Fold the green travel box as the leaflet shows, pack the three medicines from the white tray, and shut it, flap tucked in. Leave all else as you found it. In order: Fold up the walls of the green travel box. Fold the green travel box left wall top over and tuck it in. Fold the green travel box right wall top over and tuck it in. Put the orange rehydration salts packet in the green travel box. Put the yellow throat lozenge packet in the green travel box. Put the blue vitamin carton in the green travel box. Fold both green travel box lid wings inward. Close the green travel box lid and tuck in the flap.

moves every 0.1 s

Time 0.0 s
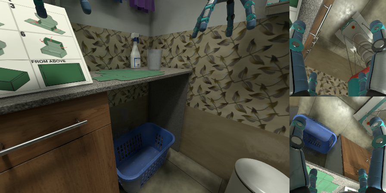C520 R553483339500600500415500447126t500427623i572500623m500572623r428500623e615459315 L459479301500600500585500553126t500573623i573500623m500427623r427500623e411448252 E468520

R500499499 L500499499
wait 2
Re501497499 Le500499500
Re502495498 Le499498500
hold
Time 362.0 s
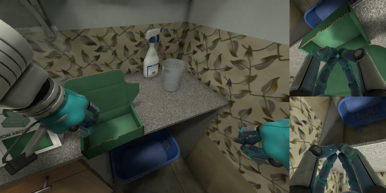C541 R562563277509591540432476569007t500490623i510500627m500510623r490500623e588545198 L465561291507595531416522450007t500510623i510500623m500490623r490500623e389519279 E512542

B501478493
B501478496
B501478496
B501478497
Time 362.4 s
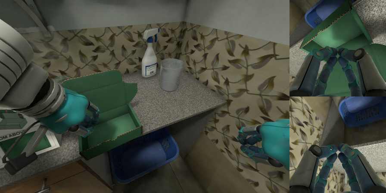C541 R562563277509591540432476569007t500490623i510500627m500510623r490500623e589545199 L465561291507595531416522450007t500510623i510500623m500490623r490500623e389519279 E512542

hold
B502478497
B501478496
B498477487
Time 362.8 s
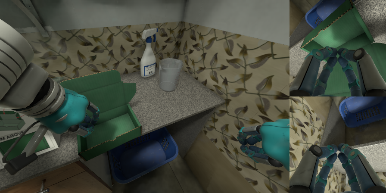C542 R562564277509591540432476569007t500490623i510500627m500510623r490500623e588545198 L465561291507595531416522450007t500510623i510500623m500490623r490500623e389519278 E512542

B495477468
B492478446
L501499500500501500500 B491478431
R501499499 B492477428
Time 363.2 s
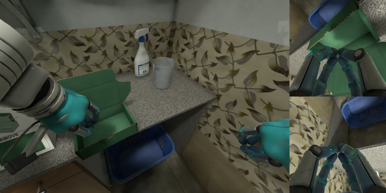C541 R562563278509591540432476569007t500490623i510500627m500510623r490500623e589545199 L465561291507595531416523451007t500510623i510500623m500490623r490500623e389519279 E512542

B495476439
L500499500 B498475460
R499499501 B496475479
B488474488
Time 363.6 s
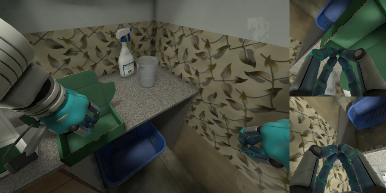C542 R562564277509591540432476569007t500490623i510500627m500510623r490500623e588545198 L465561291507595530416522451007t500510623i510500623m500490623r490500623e389519278 E512542

B477476473
L499497495 B467478458
B459479447
B452480440
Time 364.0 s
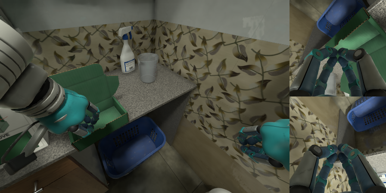C541 R562563277509591540432476569007t500490623i510500627m500510623r490500623e588545199 L465561291507595531416522451007t500510623i510500623m500490623r490500623e389519279 E512542

R500499499 B445481434
B440481431
B435482429
L500499499 B433482428
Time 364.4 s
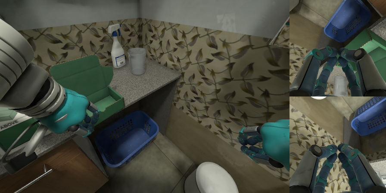C541 R562563277509591540432476569007t500490623i510500627m500510623r490500623e589545199 L465561291507595531416522451007t500510623i510500623m500490623r490500623e389519279 E512542

B432482427
B433483426
B436484428
B439484431
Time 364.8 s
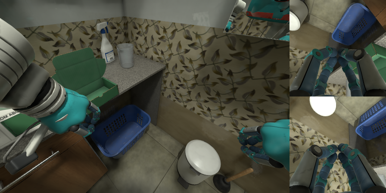C541 R562563277509591540432476569007t500490623i510500627m500510623r490500623e589545199 L465561291507595531416522451007t500510623i510500623m500490623r490500623e389519279 E512542

B445484434
B451485438
B459485444
B468485450
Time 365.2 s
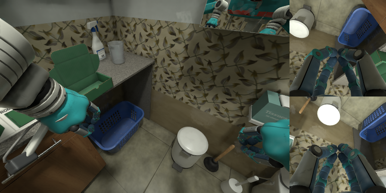C541 R562563277509591540432476569007t500490623i510500627m500510623r490500623e589545199 L465561291507595531416523451007t500510623i510500623m500490623r490500623e389519280 E512542

B478485457
B488485464
R500500502 L500499502
hold
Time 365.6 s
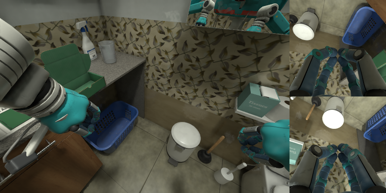C541 R562564277509591540432476569007t500490623i510500627m500510623r490500623e588545199 L465561291507595531416522451007t500510623i510500623m500490623r490500623e389519279 E512542

R498498501 L497499499500499500500
hold
hold
hold
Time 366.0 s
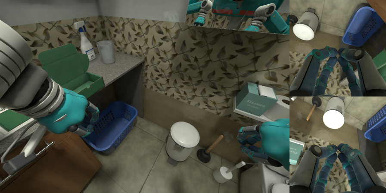C541 R561563278509591540432476569007t500490623i510500627m500510623r490500623e588545199 L464560291507595531416522450007t500510623i510500623m500490623r490500623e389519279 E512542

hold
L500499500
hold
B500500500
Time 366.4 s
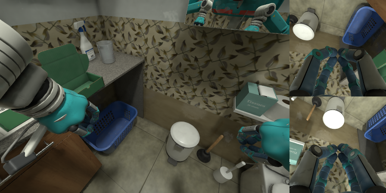C541 R561563278509591540432476569007t500490623i510500627m500510623r490500623e588545199 L464561291507595531416522450007t500510623i510500623m500490623r490500623e389519279 E512542

B500500505
B496500515
B495500529
L498498495 B495501538
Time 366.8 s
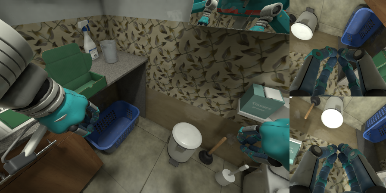C542 R561563277509591540432476569007t500490623i510500627m500510623r490500623e588545199 L464561291507595531416522450007t500510623i510500623m500490623r490500623e389519278 E512542

R499498499 B495502548
B495503558
B495503566
R500499499 B495504570
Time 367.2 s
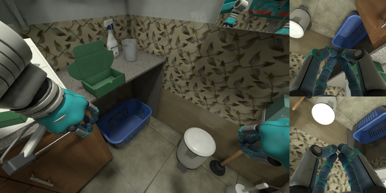C542 R561563278509591540432476569007t500490623i510500627m500510623r490500623e589545201 L464561291507595531416522450007t500510623i510500623m500490623r490500623e387519275 E512542

L500498499 B495506574
B495507580
R499499501 B495508583
L500499499 B495509584
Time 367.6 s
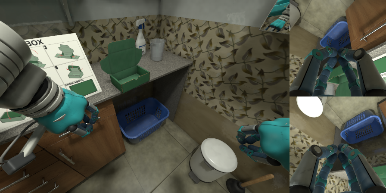C541 R561563278509591540432476569007t500490623i510500627m500510623r490500623e588546199 L464561291507595531416522450007t500510623i510500623m500490623r490500623e388519278 E512542

B495511581
B496513577
B496514572
B496516563
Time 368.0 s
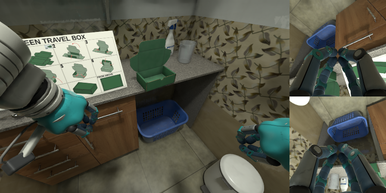C541 R561563278509591540432476569007t500490623i510500627m500510623r490500623e588546199 L464561291507595531416522450007t500510623i510500623m500490623r490500623e388519278 E512542

B497517553
B498519542
B497520528
L501499501 B497521515
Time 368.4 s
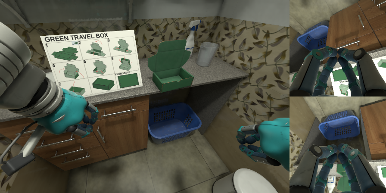C542 R561563278509591540432476569007t500490623i510500627m500510623r490500623e588545199 L464561291507595531416522450007t500510623i510500623m500490623r490500623e388519278 E512542

R501499497 B500521508
B509522501
B521522490
B532520478
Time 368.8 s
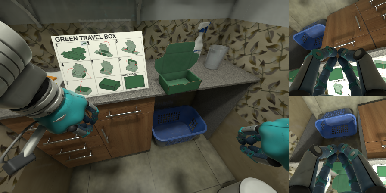C541 R561563278509591540432476569007t500490623i510500627m500510623r490500623e589546200 L464560291507595531416523450007t500510623i510500623m500490623r490500623e389519280 E512542

B541519475
B550518474
B556516473
R500499501 B559515472
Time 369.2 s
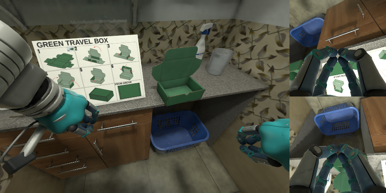C541 R561563278509591540432476569007t500490623i510500627m500510623r490500623e589546200 L464560291507595531416523450007t500510623i510500623m500490623r490500623e389519279 E512542

B559514470
L501499500 B558512469
B553511470
B546510470
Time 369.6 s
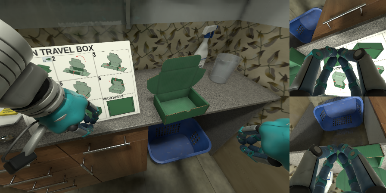C542 R561563277509591540432476569007t500490623i510500627m500510623r490500623e588545199 L464561291507595530416522450007t500510623i510500623m500490623r490500623e388519278 E512542

B535510471
B524509471
B512509472
hold
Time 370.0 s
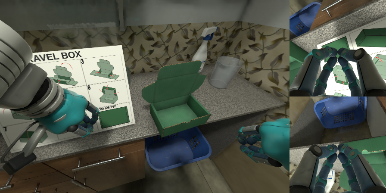C542 R561563277509591540432476569007t500490623i510500627m500510623r490500623e588545197 L464561291507595530416522450007t500510623i510500623m500490623r490500623e389519280 E512542

hold
hold
hold
hold
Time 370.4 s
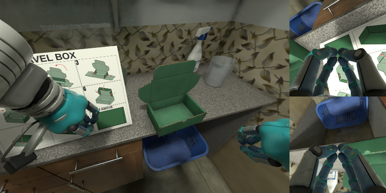C541 R561563278509591540432476569007t500490623i510500627m500510623r490500623e588545199 L464561291507595531416522450007t500510623i510500623m500490623r490500623e389519279 E512542

hold
hold
Lt500501500i501500500m500499500r499500500 B500500500
Lt500512504i512500504m500488504r488500504
